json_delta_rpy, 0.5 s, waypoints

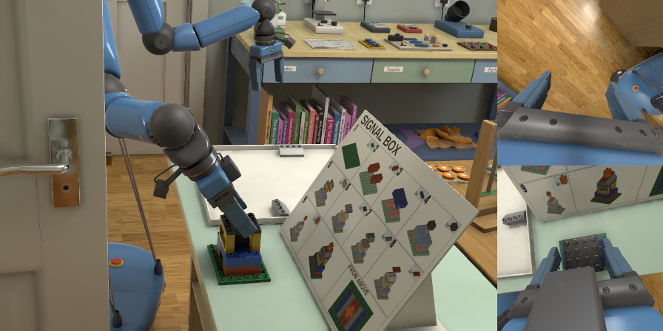R 472 -575 100, 58 15 -80, 24 -97 0, 74. L 522 342 81, 14 0 -99, -68 -73 -10, 94. Base. Camera 470 -1627 673, 0 91 -41, 100 3 7

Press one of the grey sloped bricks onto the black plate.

{"right": {"position": {"x": 12.0, "y": 24.5, "z": 40.4}, "rotation": {"roll": 0.1, "pitch": -0.8, "yaw": -11.1}, "grip": 0.49}, "left": {"position": {"x": -0.1, "y": -0.2, "z": -0.2}}, "base": {"forward": 0.3, "left": -0.1, "turn_left": 0.0}}
